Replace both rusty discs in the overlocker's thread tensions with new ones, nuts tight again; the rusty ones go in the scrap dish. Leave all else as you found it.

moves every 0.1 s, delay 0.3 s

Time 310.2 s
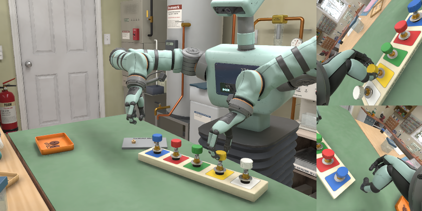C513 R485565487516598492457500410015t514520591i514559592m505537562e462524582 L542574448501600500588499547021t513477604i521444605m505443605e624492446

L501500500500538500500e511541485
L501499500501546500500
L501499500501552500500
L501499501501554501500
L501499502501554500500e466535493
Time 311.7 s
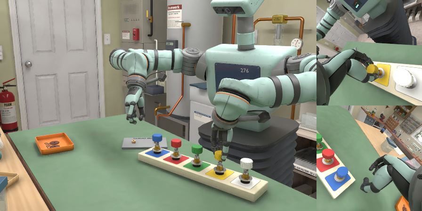C513 R485565487516598492457500410015t514520591i514559592m505537562e462524582 L542574448501600500518500402027t514480604i521441605m505440605e613523439

L502498501499448500500
L501499500499447501500
L500499500500448501500
L500498502500449500500
L500498503500452500500
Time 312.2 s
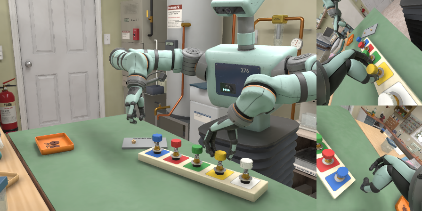C513 R485565487516598492457500410015t514520591i514559592m505537562e462524583 L543575448502600499585498447032t513483604i521438605m505438605e630519439

L500498502500452501500
L500498500499449501500
L500497500499447501500e470492498
L500498500499447500500
L499498501499447499500
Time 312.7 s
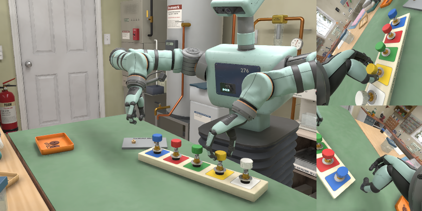C513 R485565487516598492457500410015t514520591i514559592m505537562e462524582 L543575448501600501593498537033t513483604i521438605m505438605e635510441

Re500502499 L500498501499448499500e447482509
L500498500499452499500
L501498500499459499500
L501498501499465499500
L501500503500467498500e456460535
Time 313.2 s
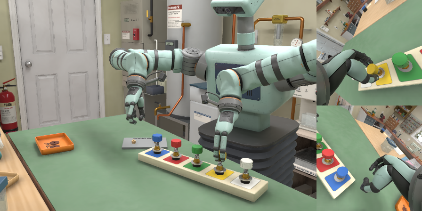C513 R485565487516598492457500410015t514520591i514559592m505537562e462524582 L542575448500600501520499598033t513483604i521438605m505438605e614503443

L502500503500462498500e441441563
L501495500499456499500t500497500i499502500m501502500e442454570
L499494499499463501500t500495500i499505500m501505500e458480552
L499496500499475501500t500495500m500505500e474495531
L501498499500488500500t500495500i500505500m500505500e486502513
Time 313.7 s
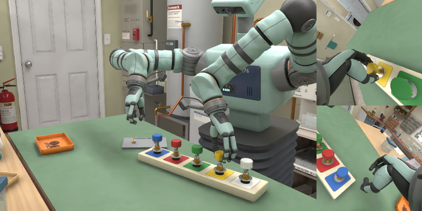C513 R485565487516598492457500410015t514520591i514559592m505537562e462524582 L543575448501600501451500587033t513483604i521438605m505438605e589485460

Lt500496500i500499500
L502499501500500500500i500501499m500501499
L501499501t502488497i500505499m500504498
Lt502481494i499509498m499507497
L501499500500506500500t503474490i498512496m499512495
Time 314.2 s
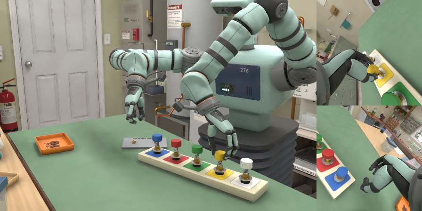C513 R485565487516598492457500410015t514520591i514559592m505537562e462524582 L542574448500600500426500567025t512480605i520442605m506443606e577479476

L502499500500515500500i498512496
L503499500500530500500t502474490i498513496m500514495
L503499499500544500500m500513495
L503499500501551500500e538500467
L502500501501553500500e554518445
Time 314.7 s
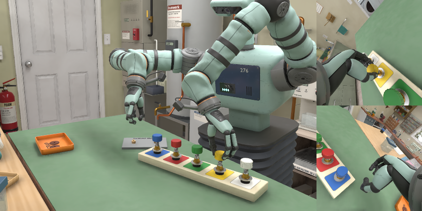C513 R485565488517598492457500410015t514520591i514559592m505537562e462524582 L542574448500600500438500578020t514477604i520444605m505444605e578478476

L502500500501553501500e564535439
L502499500501553501500
L502499500500553501500
L501499500500553501500
L501499500501552501500
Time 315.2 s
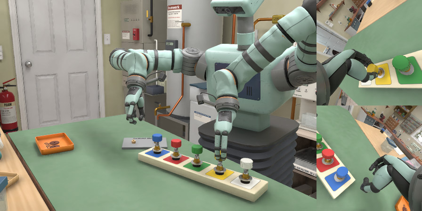C513 R485565487516598492457500410015t514520591i514559592m505537562e462524582 L542574448501600501529499596020t514477604i519444605m505444605e602482456

L502500500501550500500
L502500501501544500500
L501499501500538501500t500475490e507505498
L501499500500534501500e510522491
L501500500500538500500e511544484
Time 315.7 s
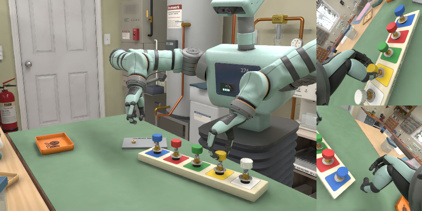C513 R485565487516598492457500410015t514520591i514559592m505537562e462524582 L542575448502600500595498531020t514476604i519443605m505444605e627492446

L501500500501546500500
L501499500502551500500
L500499501501553501500
L500499501501553501500e466534493
L501499502501553500500t500476491e461535496
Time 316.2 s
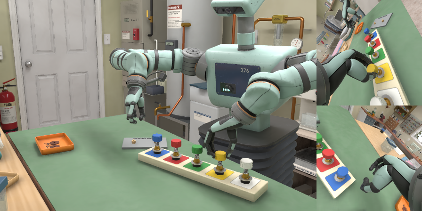C513 R485565488516598492457500410015t514520591i514559592m505537562e462524582 L542575448501600499590499456020t513476604i519444605m505443605e631506442

L501499501500544500500t500488497i500506499m500506498
L500499501500530500500t501500500i500499500m500501500e472515502
L501499502499516499500t501501500i500499500m500499500
L501499501499505499500t500501500i499498500m500498500
L501499501500495500500t500501500i500498500m500497500
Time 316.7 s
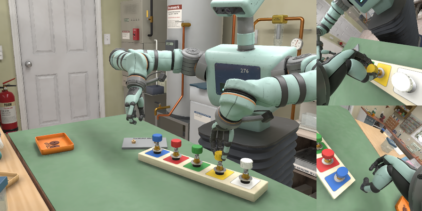C513 R485565487516598492457500410015t514520591i514559592m505537562e462524582 L542574448500600501521501402021t513477604i520443605m505443605e616522439

L501499501500487500500t500502500i500496500m500496500
L501499501499474500500t500505500i500496500
L501499501500459500500t500504500i500498500
L502499501500450500500t500502500
L502498500500448500500i501500500
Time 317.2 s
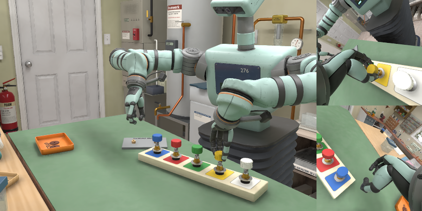C513 R485565487516598492457500410015t514520591i514559592m505537562e462524582 L542575448500600500526500404028t513481605i519440605m505440605e615524439

L501498500500448500500e528477505
L500499501499447500500
L500499502500449500500
L501498502500452501500
L501498501500452500500
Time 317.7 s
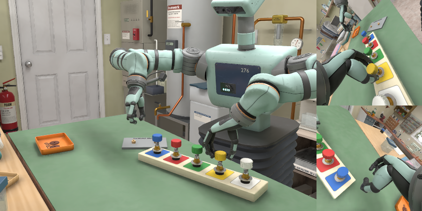C513 R485565487516598492457500410015t514520591i514559592m505537562e462524583 L543575447502600500594498465032t513484605i520438605m505438605e633517440

L499497501499449501500
L499498500499448501500
L499498500499448501500
L500498500499447500500
L500498500499447499500
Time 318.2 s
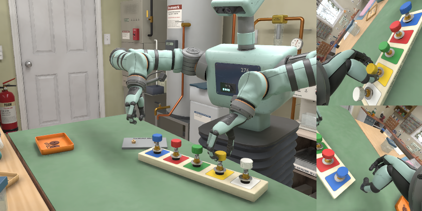C513 R485565487516598492457500410015t514520591i514559592m505537562e462524582 L543575448501600501588498547033t513484605i520438605m505438605e632508441

L500498501499452498500e449481514
L501498501499460498500
L501498501499465499500
L501500503500467499500e457462534
L502500503500462498500e441441563
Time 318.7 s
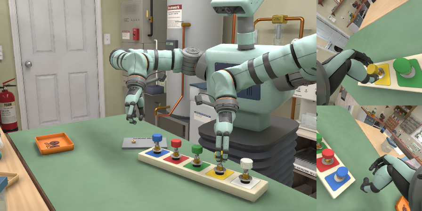C513 R485565487516598492457500410015t514520591i514559592m505537562e462524582 L542575448500600501512499599033t513484605i520438605m505438605e609501444

L501495499499456499500t500497500i500502500m500502500e441454571
L498493499498463501500t500495500i500505500m500505500e458481551
L498496500499475501500t500495500e474497529
L501499499500488500500t500495500i500505500m500505500e486502513
Lt500495500i499500500m500503500
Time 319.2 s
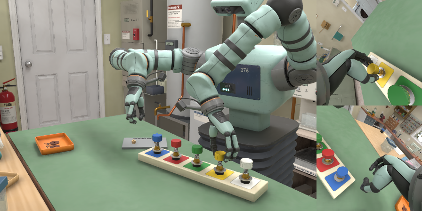C513 R485565488516598492457500410015t514520591i514559592m505537562e462524582 L542575448501600500438500578030t513482605i520439605m505439605e583480468

L502499500500500500500t500495499i499502499m500502499
Lt501484496i499506499m500505498
Lt502475491i499511497m500510496
L502499500501506500500t502473489i499512496m500511495
L502499500501515500500t502473490i498514496m500513495
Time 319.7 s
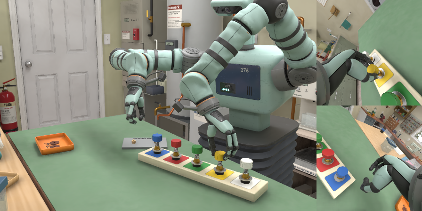C513 R485565488516598492457500410015t514520591i514559592m505537562e462524582 L542574448500600500426500567024t513480605i520443605m505443605e577479476

L503499500500530500500
L503499500500544500500t502474490i498513496
L503499500501551500500t502473489e536499470
L502500501501553500500e553517447
L502500501501553501500e564534439
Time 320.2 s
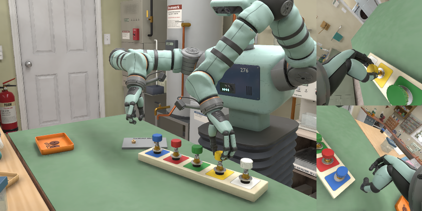C513 R485565488517598492457500410015t514520591i514559592m505537562e462524582 L542575448501600500452500588020t513478605i520445605m505444605e580477475

L502499500501553502500
L502499500500553501500
L501499500500552500500
L501499500501552500500
L502500500501551501500
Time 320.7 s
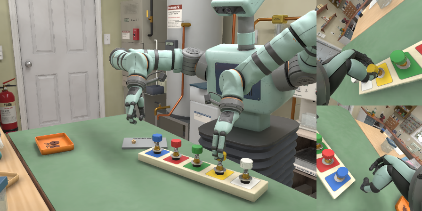C513 R485565487516598492457500410015t514520591i514559592m505537562e462524582 L542575448501600501548499588020t514477604i521444605m506444605e608485452

L502500501501545501500
L501499500501537501500e506506498
L500499500500533501500e509522491
L500500500500537500500e512543484
L501500500500546500500
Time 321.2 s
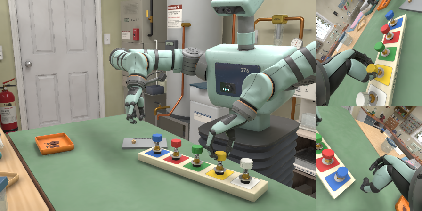C513 R485565487516598492457500410015t514520591i514559592m505537562e462524582 L542575448501600500599499516020t513476604i521444605m506443605e627492447

L501499500501552500500
L500499501502553500500
L500499501502553501500e468535493
L501499502501553501500t502475491e462535496
L501499502500544500500t501488497i499506499m500506498e465526500
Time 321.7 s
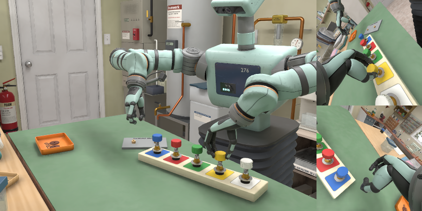C513 R485565487516598492457500410015t514520591i514559592m505537562e462524582 L542575448501600499579499439020t513477604i521444605m506444605e630509441

L500499502500530499500t501500500i500499500m500501500
L501499501499516499500t500501500m500499500
L501499501499505500500t500501500i500498500m500498500
L502499501500495500500t499501500i500498500m500497500
L502499501500486500500t500502500i500497500m500496500
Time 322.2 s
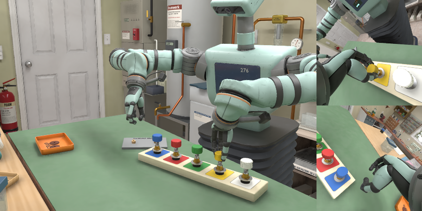C513 R485565487516598492457500410015t514520591i514559592m505537562e462524582 L542575448500600501514501401023t514479605i521444605m506443605e614523439

L501499501500474500500t499504499i500496500m500495500
L501499501500461500500m500498500
L501498501500454500500t499502500i499498500m500499500
L501498501500452500500
L501498500500451500500
